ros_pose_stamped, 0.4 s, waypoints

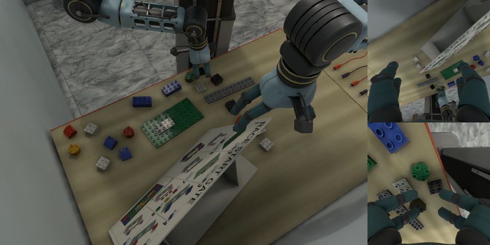R 95 -20 34, -4 16 -99, -100 0 4, 32, tips 19 -24 109, 19 24 109, -19 24 109, -19 -24 109. L 462 61 331, 0 0 -100, -2 -100 0, 112, tips 19 66 131, 19 -66 131, -19 -66 131, -19 66 131. Base. Camera 715 -125 792, -48 3 -88, 6 100 0
right_pose: {position: {x: 0.0947, y: -0.0205, z: 0.0345}, orientation: {x: -0.705, y: 0.704, z: 0.070, w: 0.040}}
right_gripper: {position: 0.0318}
right_thumb: {thumb_x: 0.0186, thumb_y: -0.0243, thumb_z: 0.1087}
right_index: {index_x: 0.0186, index_y: 0.0237, index_z: 0.1089}
right_middle: {middle_x: -0.0186, middle_y: 0.0242, middle_z: 0.1089}
right_ring: {ring_x: -0.0186, ring_y: -0.0237, ring_z: 0.1089}
left_pose: {position: {x: 0.4620, y: 0.0610, z: 0.3307}, orientation: {x: -1.000, y: 0.008, z: 0.001, w: 0.001}}
left_gripper: {position: 0.1117}
left_thumb: {thumb_x: 0.0186, thumb_y: 0.0661, thumb_z: 0.1310}
left_index: {index_x: 0.0186, index_y: -0.0661, index_z: 0.1310}
left_middle: {middle_x: -0.0186, middle_y: -0.0661, middle_z: 0.1310}
left_ring: {ring_x: -0.0186, ring_y: 0.0662, ring_z: 0.1310}
base: {forward: 0.0000, left: 0.0000, turn_left: 0.000}

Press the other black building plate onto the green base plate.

right_pose: {position: {x: 0.0733, y: -0.0043, z: 0.0162}, orientation: {x: -0.787, y: 0.610, z: 0.071, w: 0.052}}
right_gripper: {position: 0.0317}
right_thumb: {thumb_x: 0.0186, thumb_y: -0.0239, thumb_z: 0.1080}
right_index: {index_x: 0.0186, index_y: 0.0237, index_z: 0.1084}
right_middle: {middle_x: -0.0186, middle_y: 0.0234, middle_z: 0.1087}
right_ring: {ring_x: -0.0186, ring_y: -0.0234, ring_z: 0.1088}
left_pose: {position: {x: 0.4624, y: 0.0603, z: 0.3306}, orientation: {x: -1.000, y: 0.000, z: 0.001, w: 0.000}}
